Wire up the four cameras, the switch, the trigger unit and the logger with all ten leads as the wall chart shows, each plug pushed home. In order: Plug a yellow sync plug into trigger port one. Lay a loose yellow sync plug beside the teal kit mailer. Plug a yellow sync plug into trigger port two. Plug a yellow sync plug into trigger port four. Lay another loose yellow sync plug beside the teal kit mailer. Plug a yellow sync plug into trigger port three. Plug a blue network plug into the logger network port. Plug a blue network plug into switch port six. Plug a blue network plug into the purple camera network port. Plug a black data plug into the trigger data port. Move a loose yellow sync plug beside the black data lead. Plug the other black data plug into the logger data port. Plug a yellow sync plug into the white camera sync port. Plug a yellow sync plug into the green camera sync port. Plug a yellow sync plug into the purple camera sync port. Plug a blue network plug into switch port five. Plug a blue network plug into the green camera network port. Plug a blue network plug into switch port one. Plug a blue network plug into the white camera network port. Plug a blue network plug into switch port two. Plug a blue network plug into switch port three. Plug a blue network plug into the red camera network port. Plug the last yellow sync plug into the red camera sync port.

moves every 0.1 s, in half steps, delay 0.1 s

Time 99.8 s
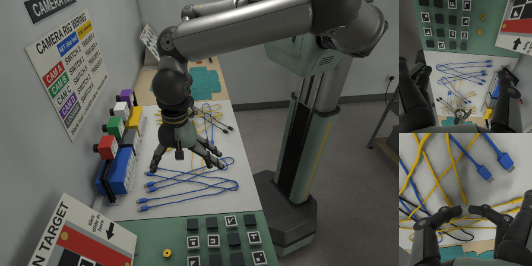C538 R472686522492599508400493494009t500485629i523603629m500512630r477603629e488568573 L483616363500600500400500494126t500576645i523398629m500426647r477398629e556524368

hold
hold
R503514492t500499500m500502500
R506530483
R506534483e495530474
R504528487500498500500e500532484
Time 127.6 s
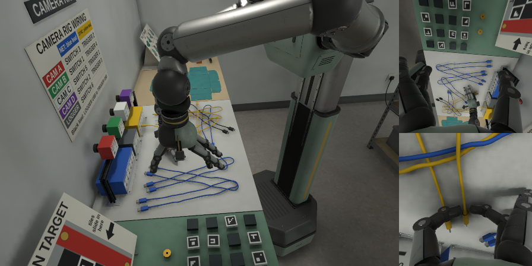C538 R451698470497599490565494425012t500485629i523600631m500514631r477602629e482581530 L483616362500600500400500494126t500576645i523398629m500426647r477398629e556524368

Rt500505500m500495500
R502498502t500505500m500495500
Rt500504500m500495500
Rt500504500m500495500
Rt500499499m500499499
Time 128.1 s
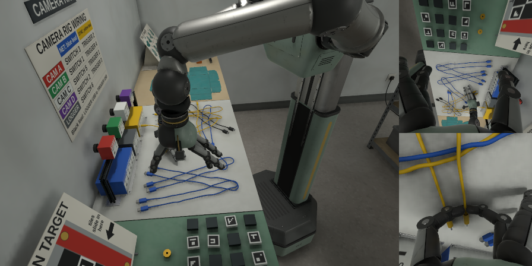C538 R451698470498599489565493425001t500490630i523602629m500508632r477602629e482580530 L483616362500600500400500494126t500576645i523398629m500426647r477398629e556524367

Rt500502498i500499501m500495497r500499501
R500494502t500504497i500494505m500493496r500494505
R500478502e496484499
R501460506i500494505r500494505e493472509
R496446519498506498500i500494505m500493496r500494505e491468527
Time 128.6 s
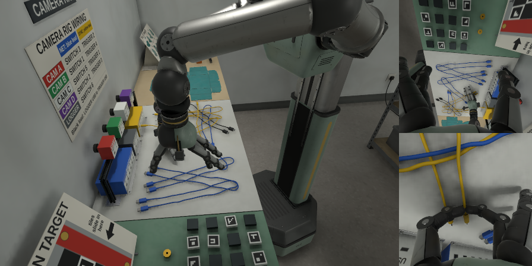C538 R451695470498599489565493425000t500490629i523598633m500507631r477597633e482579531 L483616362500600500400500494126t500576645i523398629m500426647r477398629e556524367

R490438533496514497500i500493505r500493505e492466545
R481442555494520497500t500505497i500494504m500492495r500494504
R475450574493524495500t500506497i500495503m500491495r500495503
R470468586489528495500i500494504r500494504
R467486595487532496500i500493504r500493504
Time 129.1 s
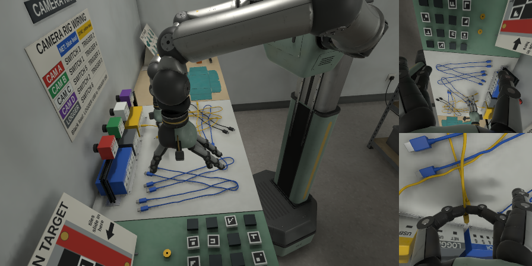C538 R446681483499599484552487415000t500490629i523589639m500507631r477589639e480570547 L483616362500600500400500494126t500576645i523398629m500426647r477398629e556524367

R464494601487536496500
R465496603487536496500e524500576
R465496603487536496500i500497501r500497501e525498567
R466498599487534496500i500497501r500497501
R470512586490530497500i500496501r500496502
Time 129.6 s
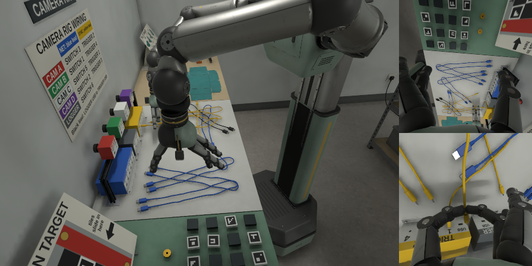C538 R437680508496597475524476406000t500490629i523582643m500507631r477582643e487569570 L483616363500600500400500494126t500576645i523398629m500426647r477398629e556524367

R478530565492522497500
R479540541496514499500
R476540519498508500500
R476532505498504502500
R480522500
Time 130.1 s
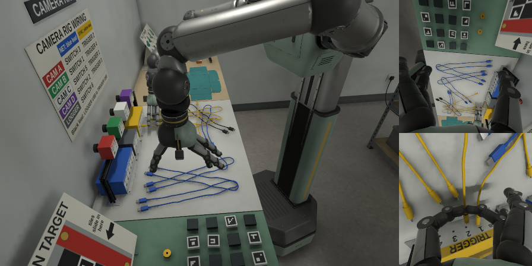C538 R429689524493595469505469405000t500490629i523578644m500507631r477578645e490575574 L483616363500600500400500494126t500576645i523398629m500426647r477398629e556524368

R490508499
hold
R502498500
hold
hold
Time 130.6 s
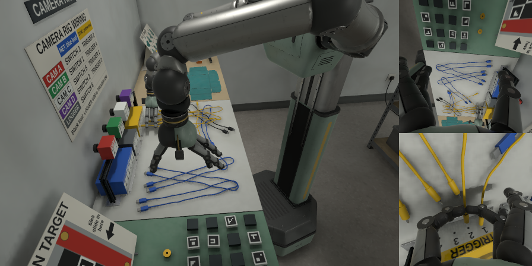C538 R426691524492595469505469405000t500490629i523578644m500507631r477578645e489577571 L483616363500600500400500494126t500576645i523398629m500426647r477398629e556524367

hold
R502498500500502502500
R500498498501502506500
R498500498499502510500
R498500496499502510500
R496498499499502508500
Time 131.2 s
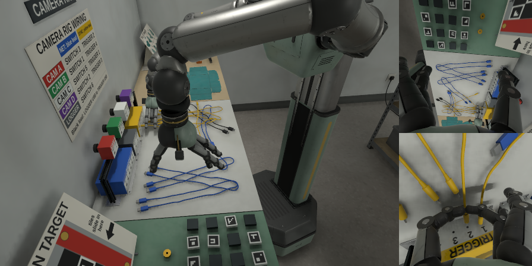C538 R426691523487594469505469405000t500490629i523578644m500507631r477578645e490577573 L483616363500600500400500494126t500576645i523398629m500426647r477398629e556524368

R492496497
R492498499500502502500
R492498497
R492496499
R490494499
